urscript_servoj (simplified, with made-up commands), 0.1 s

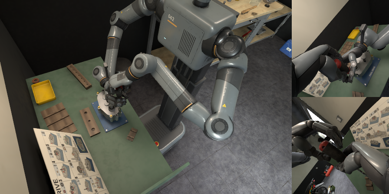R joints 17 49 -58 93 -14 44 140, 419 -6 1085, -49 87 1, 87 49 -1, 4, tips 17 36 124, 24 57 125, 6 57 125, -14 57 121. L joints 49 46 -67 135 32 -78 61, 434 -30 1136, -1 0 -100, -83 55 1, 39, tips 17 -19 124, 26 -74 125, 6 -75 125, -13 -40 67. Torso joints 844. Base. Camera 698 392 1807, -42 -39 -82, -77 63 10
right: servoj([0.2891, 0.8560, -1.0206, 1.6275, -0.2506, 0.7612, 2.4443])
right: rq_move(244)
right: set_thumb([0.017, 0.036, 0.124])
right: set_index([0.024, 0.057, 0.125])
right: set_middle([0.006, 0.057, 0.125])
right: set_ring([-0.014, 0.057, 0.121])
left: servoj([0.8587, 0.8046, -1.1609, 2.3557, 0.5602, -1.3626, 1.0572])
left: rq_move(150)
left: set_thumb([0.017, -0.019, 0.124])
left: set_index([0.026, -0.074, 0.125])
left: set_middle([0.006, -0.075, 0.125])
left: set_ring([-0.013, -0.040, 0.067])
set_torso([0.844])
set_base([0.000, 0.000, 0.0000])

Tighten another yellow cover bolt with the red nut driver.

right: servoj([0.2891, 0.8555, -1.0209, 1.6283, -0.2511, 0.7597, 2.4444])
right: rq_move(245)
right: set_thumb([0.017, 0.037, 0.124])
right: set_ring([-0.014, 0.058, 0.121])
left: servoj([0.8538, 0.6698, -1.2017, 2.3294, 0.4020, -1.6532, 1.3846])
left: set_ring([-0.013, -0.041, 0.067])
set_base([0.000, 0.000, -0.0003])
